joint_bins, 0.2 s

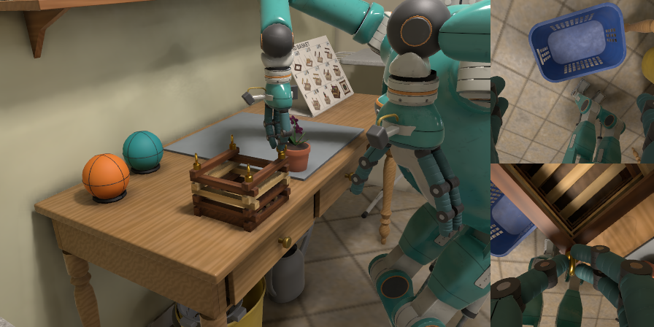R joints 140 45 -104 110 113 -66 160, 419 -13 158, 0 -1 -100, 25 -97 1, 3, tips 0 -12 145, 12 7 145, -12 10 146. L joints 121 128 -86 131 -71 92 -27, 310 424 219, 0 0 -100, 56 -83 0, 126, tips 0 75 145, 12 -74 147, -12 -74 147. Torso joints 398. Base. Camera 551 946 514, -5 -92 -39, -100 7 -5

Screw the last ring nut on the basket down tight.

123 129 140 127 125 118 51 22 128 126 128 128 131 128 128 130 128 127 127 127 128 127 127 128 255 128 128 128 128 128 128 128 128 128 129 128 128 128
